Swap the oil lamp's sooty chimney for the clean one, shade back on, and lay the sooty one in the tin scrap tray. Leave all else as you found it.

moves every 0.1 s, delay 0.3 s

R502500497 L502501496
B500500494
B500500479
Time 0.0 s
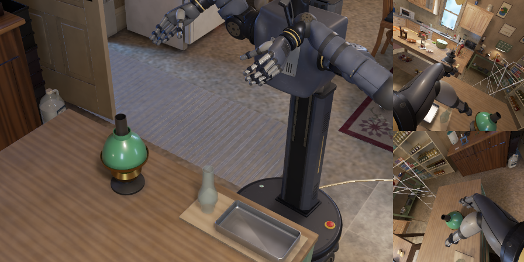C538 R475704632465548419425537554096t515488623i521606624m504606625r487607622l472604602e501663724 L533693573412546491497514599096t515512623i521394624m504394625r488393622l472396602e637706543

R499498500 L500501496 B500500460
L499501498 B500500447
B500500444
R499497500 B500500451
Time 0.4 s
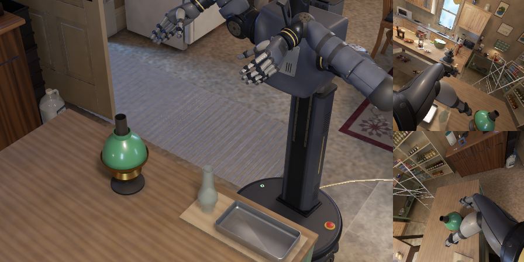C538 R473703636462548421427537558096t515488623i521606624m504606625r487607622l472604602e502663726 L529693575412547496502513599096t515512623i521394624m504394625r488393622l472396602e633706542

B500500465
B500500484
R501497494 L502501491
hold
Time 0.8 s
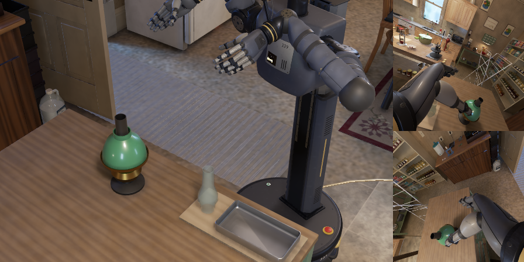C538 R468703658450548428437537568096t515488623i521606624m504606625r487607622l472604602e511663742 L514693589412547509517514598096t515512623i521394624m504394625r488393622l472396602e612706539

hold
hold
hold
R501500498500500500500 L500501496
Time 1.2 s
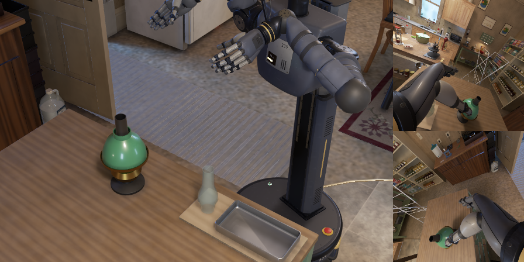C538 R468703659449548428438537569096t515488623i521606624m504606625r487607622l472604602e513663744 L513693589412547511519513597096t515512623i521394624m504394625r488393622l472396602e608706539

R500498499499501500500
R496494503498502500500
R491490510497503500500
R488487516496504500500e495541552 L500501496
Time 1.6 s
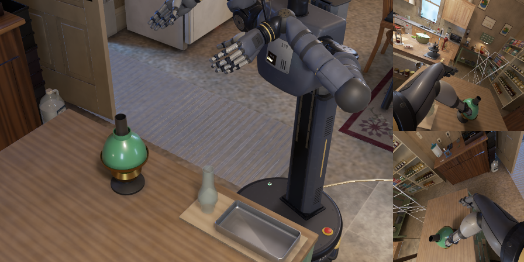C538 R469703659449548428438537569096t515488623i521606624m504606625r487607622l472604602e513663744 L513693590412547511519513597096t515512623i521394624m504394625r488393622l472396602e608706539

R485484521495505499500e498544555
R484483524494505499500e497549556
R482483528492505498500e496555557
R481484532491506497500e495561557
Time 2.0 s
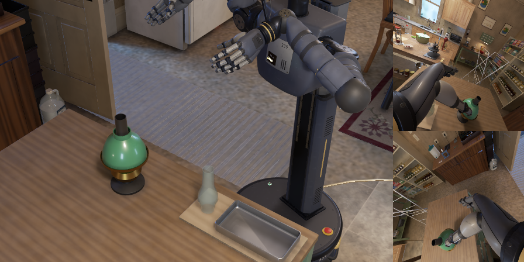C538 R464700664447544428441541569096t515488623i521606624m504606625r487607622l472604602e514665748 L513693590412547511519513597096t515512623i521394624m504394625r488393622l472396602e608706539

R480486535490505497500e494567554
R478488537489504496500e492572550
R478491536488503495500e489576545
R478496533487502495500e485581537
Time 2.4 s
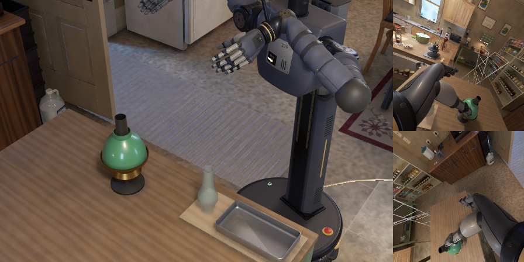C538 R457693678443538427448552568096t515488623i521606624m504606625r487607622l472604602e516673760 L513693590412547511519513597096t515512623i521394624m504394625r488393622l472396602e608706539

R478500528487500495500e481585529
R477504521487497495500e477585519
R477506512488494495500e473584510
R476509501489491495500e471575501
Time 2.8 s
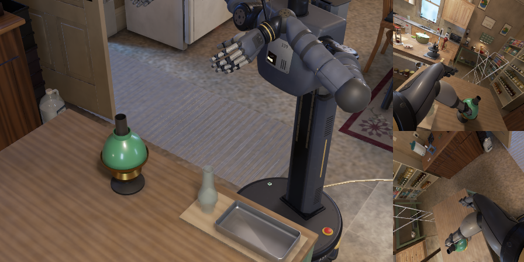C538 R447692693445529422454568558096t515488623i521606624m504606625r487607622l472604602e516689773 L513693590412547511519513597096t515512623i521394624m504394625r488393622l472396602e608706539

R477499492489488500500e471569494
R462532488496490497500e450595474
R464564457505482491500e431608445
R476525425505473502500e431573429
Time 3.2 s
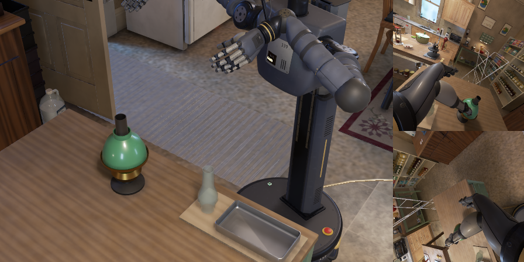C538 R438697698457519411455581539096t515488623i521606624m504606625r487607622l472604602e512707778 L513693590412547511519513597096t515512623i521394624m504394625r488393622l472396602e608706539

R480507421505474509500e466522452
R489516426509477510500e481508467
R498523425513476511500e483504466
R501521426516476513500e485498465
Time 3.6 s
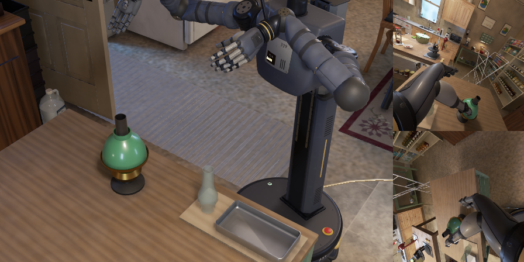C538 R427710680485521403444579525096t515488623i521606624m504606625r488607622l472604602e488737757 L512693590412547510519513597096t515512623i521394624m504394625r488393622l472396602e609706539

R501523428518477515500e488495466
R503521431519478517500e491492469
R508516435519479518500e494489473
R513511441519480519500e496485476
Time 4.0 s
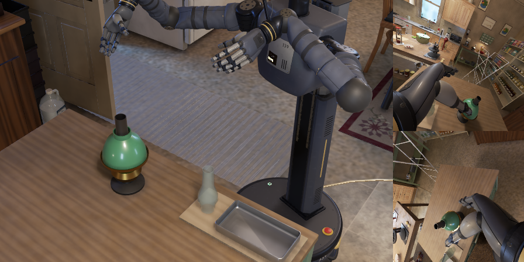C538 R428719648515541410423562515096t515488623i521606624m504606625r487607622l472604602e476737734 L514693590412546510519514597096t515512623i521394624m504394625r488393622l472396602e609706539

R513508449519481519500e498484480
R511506457518483518500e499485485
R508505463517485517500e501486490 Le456480515
R507502468515487516500e501487496
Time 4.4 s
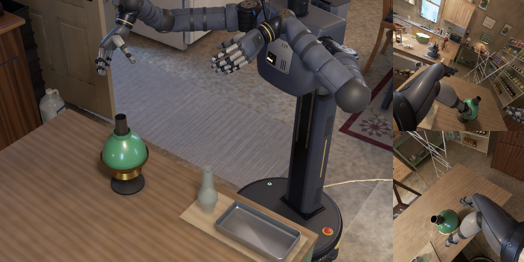C538 R433726623525569432406535501096t515488623i521606624m504606625r487607622l472604602e472730712 L513693589412547510519513597096t515512623i521394624m504394625r488393622l472396602e608706539

R507500474513489514500e500489499
R507499479512492512500e500491504
R506499484510494510500e499494511
R503499488507495508500
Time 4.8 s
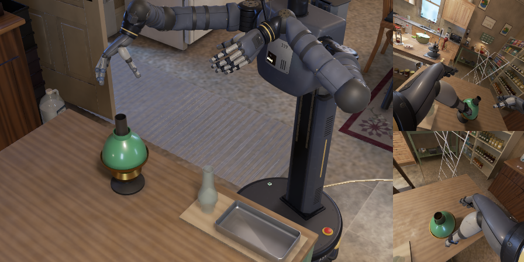C538 R436727609517588456402512485096t515488623i521606624m504606625r487607622l472604602e473720697 L513693589412547511519513597096t515512623i521394624m504394625r488393622l472396602e608706539

R501499492504497505500
R500501495502498502500
hold
hold
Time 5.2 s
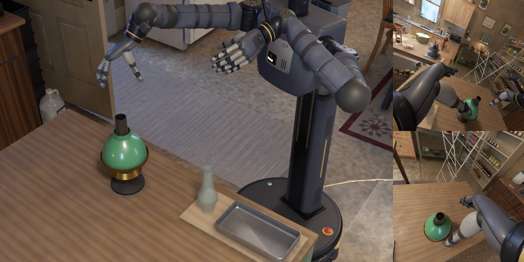C538 R438726604508595470403500477096t515488623i521606624m504606625r487607622l472604602e476715689 L513693590412547511519513597096t515512623i521394624m504394625r488393622l472396602e608706539

hold
hold
R500502497
R500503496
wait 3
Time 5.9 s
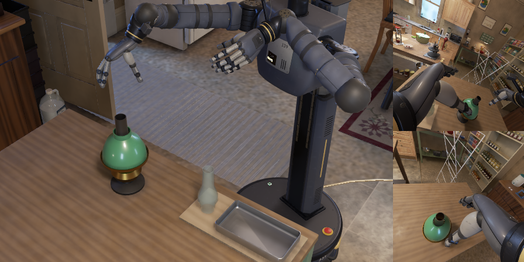C538 R438726604507595471403500476096t515488623i521606624m504606625r487607622l472604602e476714688 L513693590412547511519513597096t515512623i521394624m504394625r488393622l472396602e608706539

R498509494t500505501i500495501m500494500r500494500l500496502 Lt500495501i500505501m500506500r500506500l500504502
R496518490t500512501i500488501m500488500r500488500l500491505 Lt500489501i500512501m500512500r500512500l500509505
R494531485t500511501i500487501m500488500r500488500 Lt500488501i500513501m500512500r500512500
R493540482t500505501i500497500m500501500r500494500 Lt500487500i500512500m500512500r500512500l500506503
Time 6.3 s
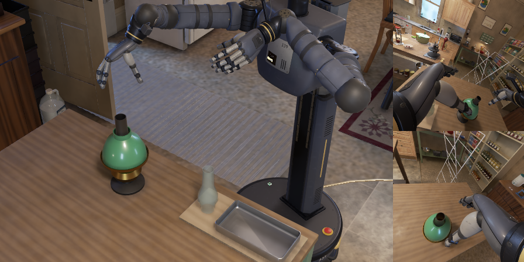C538 R438727603507595470403500476096t515488623i521606624m504606625r488607622l472604602e476714688 L513693590412547511519513597096t515512623i521394624m504394625r488393622l472396602e608706539

R495545481t500513501i500495501m500497500r500495500l501495502 Lt500489500i500510500m500511500r500511500l501509503
R497545482t500503500i500497500m500496500l500498501 Lt500489500i500505500m500503500r500506500
R500543483m500495500l500498501 Lt500497500m500502500l500501500
R502539485t500498499i500502499m500499500 Lt500491500i500504500m500503500r500502500l500503500
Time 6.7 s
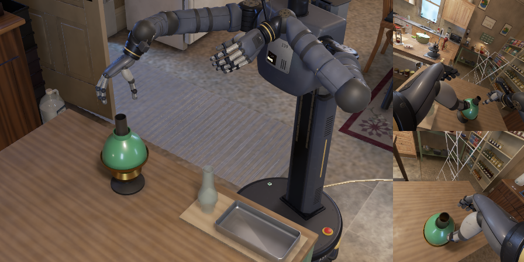C538 R436740597507595471403500476082t515499625i521594626m504598625r488594622l472596607e476720685 L513693590412547511519513597072t515497624i521411626m504409625r488409622l472405607e608706539

R503532488t501518499i500493500m500495500 Lt501478497i500512499m500508499
R502525491t500501500i500499500m500498500 Lt500497500i500501500m500501500l500503501
R501520493t500496500 Lt500508500m500499500
R501516494 Lt499514501m500498500
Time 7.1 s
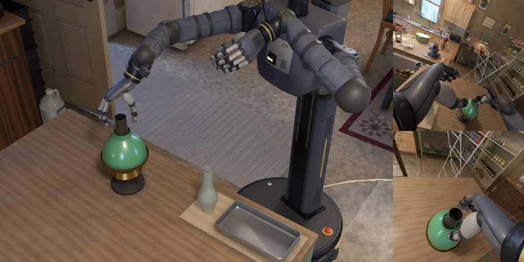C538 R436758592507595471403500476073t515504625i521591625m504593625r488591622l472593608e477728682 L513693590412547511519513597056t515487624i521416626m504414625r488414622l473412609e608706539

R501510495
Ri500501500
hold
hold
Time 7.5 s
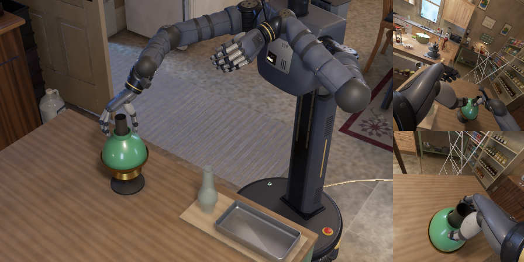C538 R437765590507595471403500476071t515504625i521590626m504590625r488591622l472593608e478732681 L513693590412547511519513597058t515489624i521416626m504415625r488415622l472413609e608706539

hold
hold
L500502493
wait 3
Rt500504500i500496500m500495500r500495500l500495501
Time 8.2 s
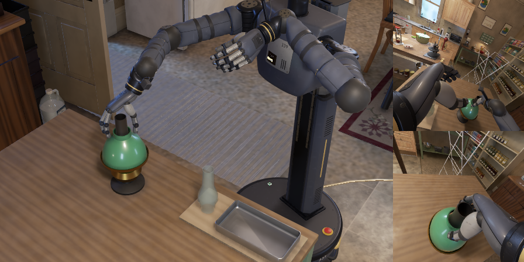C538 R437765589507595471403500476072t515503625i521590626m504590625r488591622l472593608e478733681 L513693589412547511519513597059t515490624i521416626m504416625r488415622l472413609e609706539

hold
Ri500496500m500495500r500495500l500495501
Rt500504500i500496500m500495500r500495500l500494500
Ri500496500m500495500r500495500
Rt500504500i500496500m500495500r500495500l500495500
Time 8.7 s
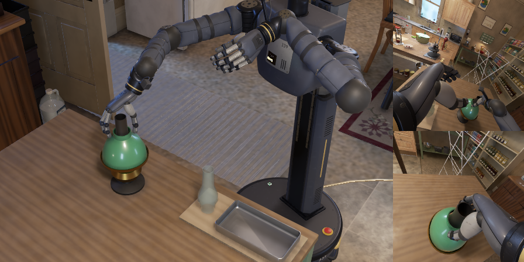C538 R437765589507595471403500476066t515506625i521587626m504587625r488588622l472588609e478732681 L513693589412547511519513597059t515490624i521416626m504416625r488415622l472413609e609707539

Rt500504500i500496500m500495500r500495500l500495500
Rt500499500i500495500m500495500r500495500l500495500
Ri500495500m500500499r500495500l500495500
Rt500503500i500499500m500499500l500498500
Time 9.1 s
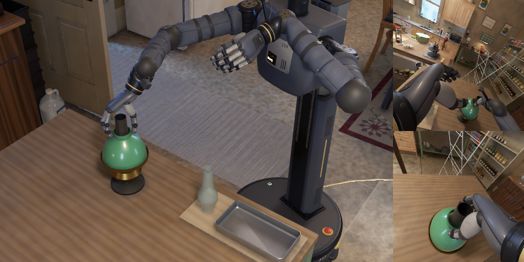C538 R437765589507595471403500476058t515509625i521583626m504581625r488582622l472582609e478732681 L513693589412547511519513597059t515490624i521416626m504416625r488415622l472413609e609707539

Rt500516498i500495499m500497499 L501501495
Rt501527496i500490498m500493499
Rt502530495i500486498m500491498
R499501498i499485498
R499497498t502529494i499482497m500488497r500497500l500498500
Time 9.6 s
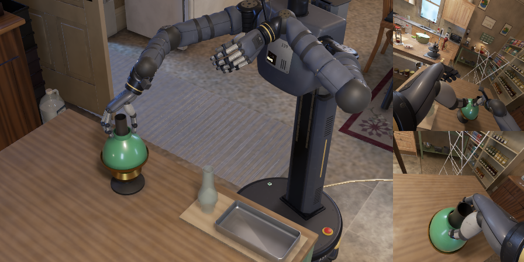C538 R437765589507595471403500476055t515510625i521580626m504580625r488576622l472576609e478732681 L513693589412547511519513597059t515490624i521416626m504416625r488415622l472413609e609707539

R499491498
R500482497
R501472498
R501462498
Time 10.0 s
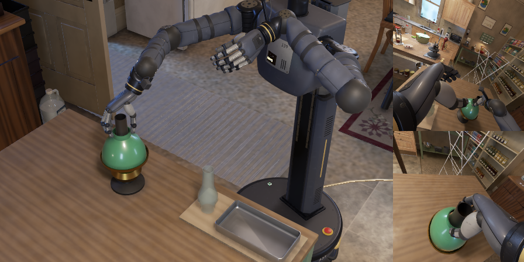C538 R437765590507595471403500476053t515513624i521580625m504580625r488575622l472576609e478732681 L513694589412547511519513597059t515490624i521416626m504416625r488415622l472413609e609707539

R501453498 L501501495
R500448498 L498503495500501499500
R500446497 L491507496500502498500
R499447501 L482513496499503495500
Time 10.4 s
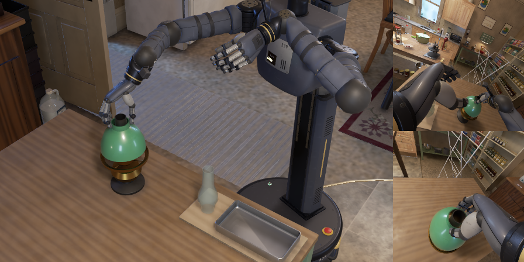C538 R437753589507595471403500476052t515513624i521580625m503580625r488573622l472575609e478726679 L513694589412547511519513597059t515490624i521416626m504416625r488415622l472413609e609707538

R498450509500501500500e493480523 L471521495498506492500
R494459522500502500500 L462527494497508489500
R490476536500503500500 L457530495497508488500
R487490547500503500500 L454532496496509487500e437490523
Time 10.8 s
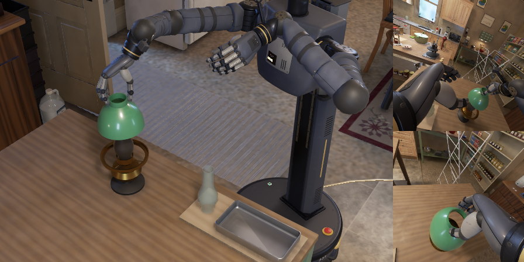C538 R437730590507595471403500476052t515513624i521580625m503580625r488573622l472575609e481713676 L509696589414550512521514597059t515490624i521416626m504416625r488415622l472413609e606707539

R486498552500504499500 L453532496496509487500e437490526
R487500553500504499500 L453532496496509487500e436493528
R489501551501503499500 L454532495496509487500e435493532
R490501550501503500500 L455532495496509487500e435492536
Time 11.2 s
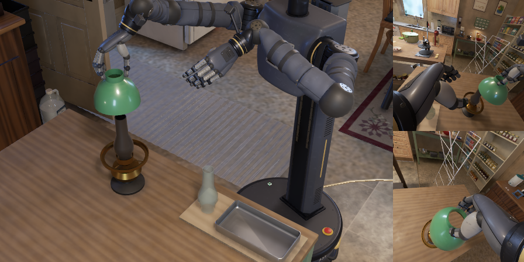C538 R433718605505595470402499480052t515513624i521580625m503580625r488573622l472575609e478709686 L492709588426565518535514592059t515490624i521416626m504416625r488415622l472413609e597710540

R489501551501504500500 L454533495496509487500
R488500552501504499500 L454533496496509487500
R488501552501503499500 L454533497496509487500
R489500550500503499500 L455532497496509488500
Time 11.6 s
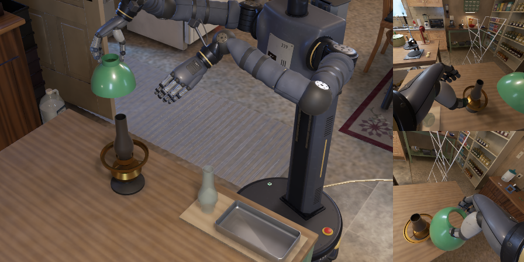C538 R428718628504595470401499485052t515513624i521580625m503580625r488573622l472575609e473712705 L472723587444580523550511586059t515490624i521416626m504416625r488415622l472413609e583712545

R490500546500503499500 L459530497496508489500
R492500538501503500500 L466526497497506491500
R495500526501502500500 L477520497498504494500
R498500514 L488512498499503496500
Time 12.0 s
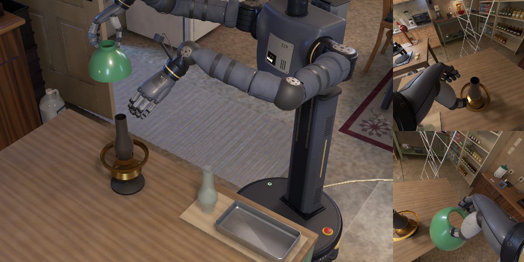C538 R422718651502595469400500491052t515513624i521580625m503580625r488573622l472575609e474714724 L453737586464590524563504578059t515490624i521416626m504416625r488415622l472413609e566714556

R501500504 L497506497
hold
hold
R501500497
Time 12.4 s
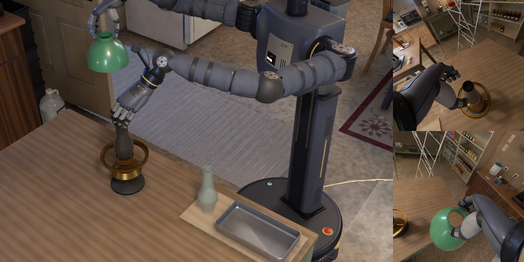C538 R419718665501595469400499494052t515513624i521580625m503580625r488573622l472575609e476716733 L441745586476594523569500573059t515490624i521416626m504416625r488415622l472413609e555717568

hold
hold
R502499497 L502501500
L502501500
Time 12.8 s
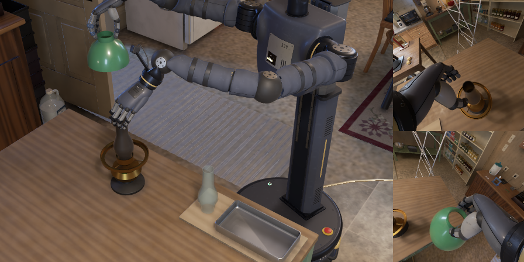C538 R419718665501595470400499494052t515513624i521580625m503580625r488573622l472575609e476716733 L441745585476594523569500573059t515490624i521416626m504416625r488415622l472413609e554717568

hold
hold
L501509501t500496500i500502500m500502501r500502500l500502500
L499517503t500495500m500501500r500504500l500504500
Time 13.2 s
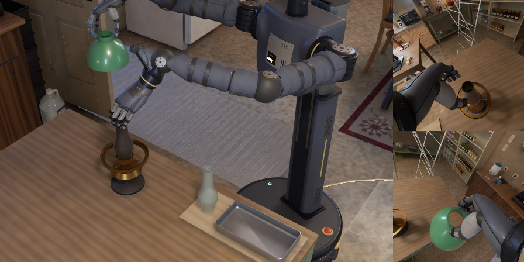C538 R419718665501595470400499494052t515513624i521580625m503580625r488573622l472575609e476716733 L441745586476594523569500573059t515490624i521416626m504416625r488415622l472413609e554717568

L497525505t501486499i500506500m500503500e474503538
L496528505t500497500i500501500m500501500e476504538
L497526504t501489499i500507500m500505500
L498521503t499506500i500499500m500502500
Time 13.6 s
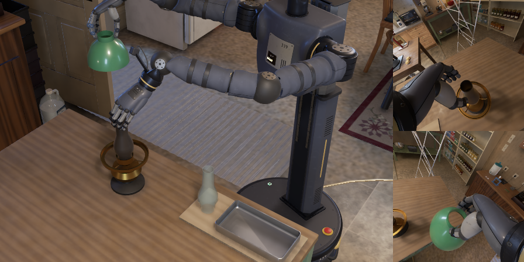C538 R419718665501595470400499494052t515513624i521580625m503580625r488573622l472575609e476716733 L440748587477594523569499573055t515488624i521417626m504417625r488417622l473416610e553718569

Rm501487497 L499517503i500499500m500501500
L500514502
L501509500
hold
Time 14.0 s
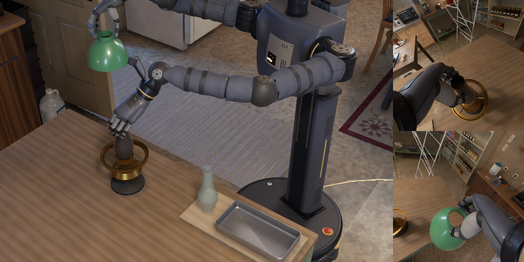C538 R419718665501595470400499494052t515513624i521580625m503580625r488573622l472575609e476716733 L438758589477594523569499573042t516479624i521422626m504420625r488419622l473417609e552722571

hold
hold
hold
hold
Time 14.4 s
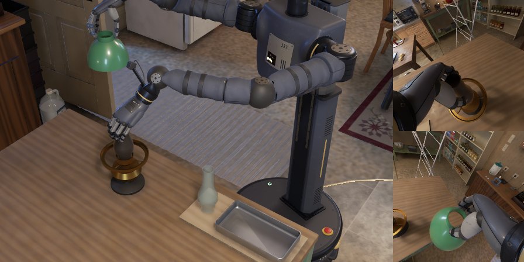C538 R419718665501595470400499494052t515513624i521580625m504580625r488573622l472575609e476716733 L437762590476594523569499573051t515486624i521420626m504420625r488419622l473417609e551724572

hold
L503501498
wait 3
Lt500495500i500505500m500505500r500505500l500504500
hold
Li500505500m500505500r500505500l500504500
Lt500496500i500506500m500505500r500505500l500504500
Li500506500m500505500r500505500l500504500
Lt500497500i500506500m500505500r500505500l500504500
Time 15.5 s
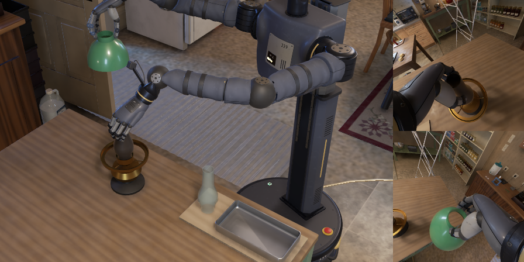C538 R419718665501595470400499494052t515513624i521580625m504580625r488573622l472575609e476716733 L437762590476594523569500573043t515482624i521424626m504424625r488423622l473421609e551724572

Lt500501500i500506500m500505500r500505500l500504500
Lt501497500i500503500m500501500r500506500l500508500
Lt501487498i500505498m500501499
Lt502478495i500508497m500502498
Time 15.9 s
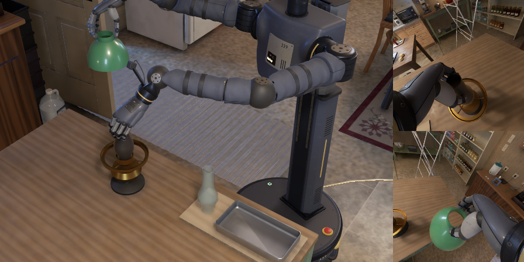C538 R419718665501595470400499494052t515513624i521580625m504580625r488573622l472575609e476716733 L437762590476594523569500573036t515480624i521430626m504429625r488429622l472426609e551724572

Lt501481496m500504499
L503500499t501487497i499510498m500506499r500502500l500502500
L503496499
L503488499
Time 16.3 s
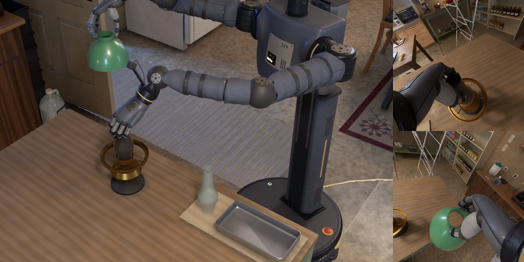C538 R419718665501595470400499494052t515513624i521580625m504580625r488573622l472575609e476716733 L437762590476594523569499573033t515477624i521430625m504428625r488434622l472433609e551724572

L504477497
R502500498 L507466493500499500500
L513468482500497500500t501484497i500510498
L521482467500494500500t501482496i500511497m500507498e496484511
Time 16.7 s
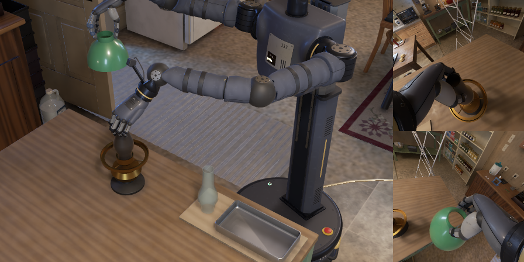C538 R419718665501595470400500494052t515513624i521580625m504580625r488573622l472575609e476716733 L437758590476594523569500573033t515478624i521431626m504429625r488436622l472434609e551723572

L526497455500492500500t502480495i500512497e501490502
L528506450501491500500e501496499
L528512451501491500500t502479495i499513497m501509498r500501500l500501500e502500498
L528516454500492500500e501502498
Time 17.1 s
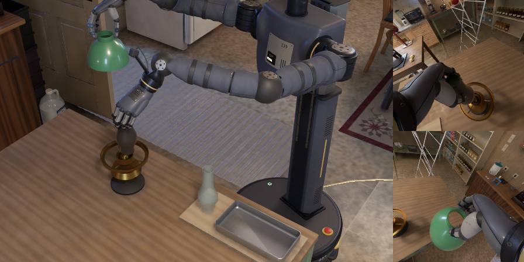C538 R419718665501595470400500494052t515513624i521580625m504580625r488573622l472575609e476716733 L443747581475595521564500577032t515478624i521431626m504429626r488436622l472434609e555717567

L525520459500493500500e500504500
L521525465500494500500e494504504
L516530473500495500500
L511531480500496500500
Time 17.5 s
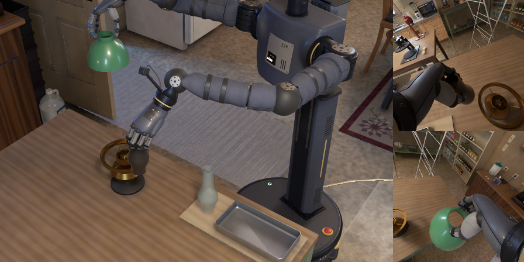C538 R419718665501595470400500494052t515513624i521580625m504580625r488573622l472575609e476716733 L454752560472594518554500584032t515477624i522431626m504429626r488437622l472435609e566719555

L508533487
L505534492500499500500
L504535495
L502535497
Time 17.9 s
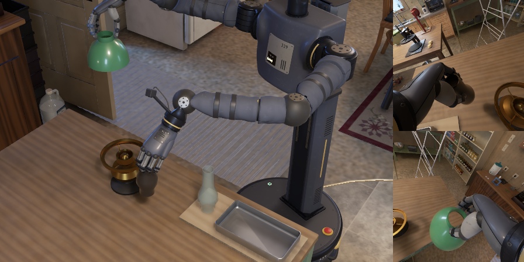C538 R419718665501595470400499494052t515513624i521580625m504580625r488573622l472575609e476716733 L460764550471594515547500588032t515477624i522431626m504429626r488437622l472435609e572725550

L501532499e476506518
L501526499
L501517499
hold
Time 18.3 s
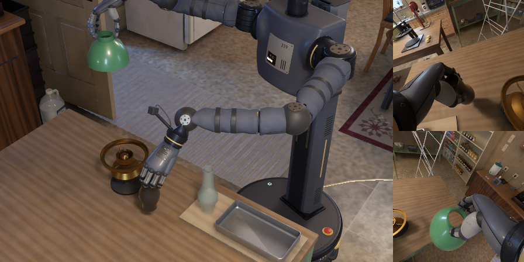C538 R419718665501595470400499494052t515513624i521580625m504580625r488573622l472575609e476716733 L461779548471595515547500588032t515477624i522431626m504429626r488437622l472435609e574732550

hold
L501501499
hold
hold
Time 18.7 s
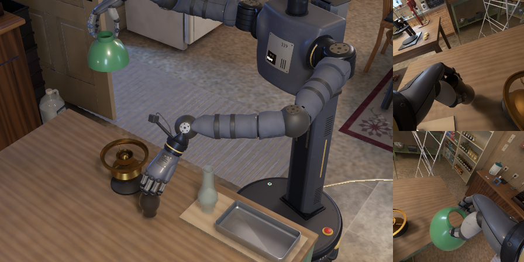C538 R419718665501595470400500494052t515513624i521580625m504580625r488573622l472575609e476715734 L461784549471594515547500588032t515477624i522431626m504429626r488437622l472435609e573735550

hold
L501503499
hold
hold
hold
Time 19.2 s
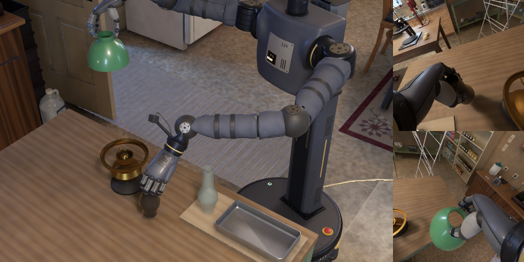C538 R419718665501595470400499494052t515513624i521580625m504580625r488573622l472575609e476715734 L461784549471595515547500588032t515477624i522431626m504429626r488437622l472435609e573735550

L501506499m501510497
L501510499
L501512499
L501511499
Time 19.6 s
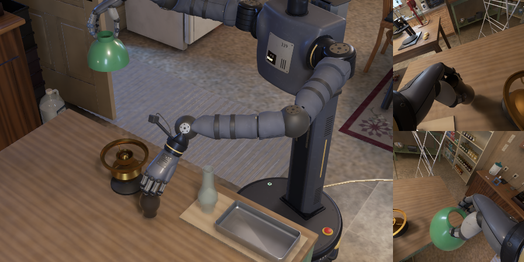C538 R419718665501595470400499494052t515513624i521580625m504580625r488573622l472575609e476715734 L461785549471594515547500588032t515477624i522431626m504429626r488437622l472435609e573735550

L501509499
L501506499
hold
L501502499
